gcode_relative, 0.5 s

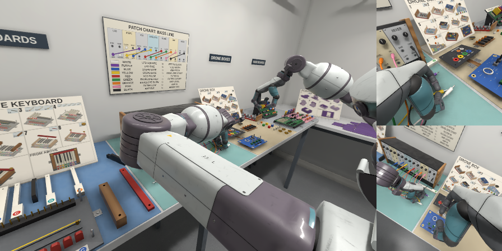R 623 -441 234, -22 16 -96, 97 10 -21, 8, tips 24 38 133, 26 78 135, 9 54 93. L 736 -286 -1, -15 -31 -94, -94 34 4, 0, tips 24 -44 132, 28 -68 135, 8 -54 90. Base. Camera 226 441 450, 70 -62 -36, -64 -76 7

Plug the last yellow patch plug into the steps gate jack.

T1 G91 G1 X0.0 Y0.0 Z0.0 A0.0 B0.0 C0.0 S7.5
T2 G91 G1 X-0.5 Y0.2 Z-0.4 A0.0 B0.0 C0.0 S0.4
T2 M100 (thumb) 0.1 -2.5 -0.5
T2 M100 (index) -0.5 1.9 0.1
T2 M100 (middle) 0.0 -0.1 -4.7
